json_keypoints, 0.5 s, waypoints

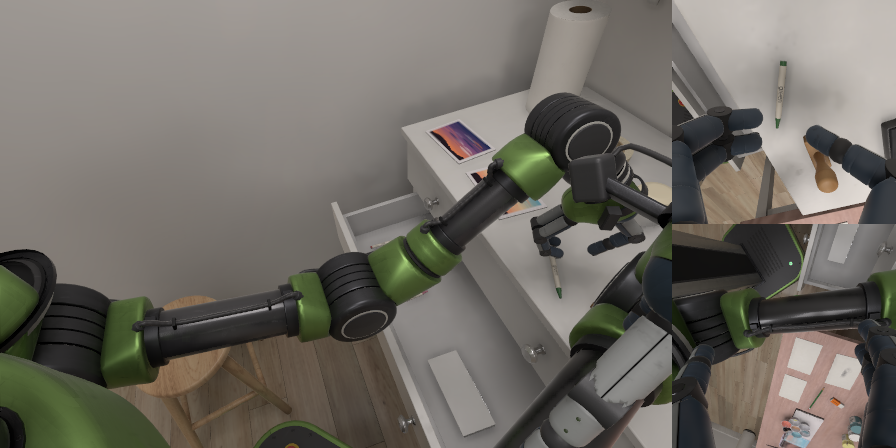R 255 -289 1091, -23 11 -97, 86 -44 -25, 126, tips 0 -75 146, 12 74 147, -12 74 147. L 568 -299 851, 0 1 -100, 30 -95 -1, 35, tips 0 27 130, 12 -25 130, -12 -25 130. Camera 117 -207 1361, 53 42 -74, 48 -87 -15
{"right": {"points": [282.6, -301.5, 1207.2, 192.5, -256.5, 1109.2, 318.4, -321.0, 1072.7], "thumb": [0.0, -74.8, 145.6], "index": [11.5, 73.6, 146.7], "middle": [-11.5, 73.6, 146.7]}, "left": {"points": [568.5, -300.2, 970.9, 576.4, -325.5, 850.7, 559.9, -273.4, 851.1], "thumb": [0.0, 26.7, 129.7], "index": [11.5, -25.1, 130.5], "middle": [-11.5, -25.1, 130.5]}}

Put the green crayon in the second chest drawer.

{"left": {"points": [567.7, -292.9, 933.4, 574.4, -314.2, 813.5, 561.2, -272.7, 813.3], "thumb": [0.0, 21.7, 129.6], "index": [11.5, -20.1, 130.5], "middle": [-11.5, -20.1, 130.5]}}
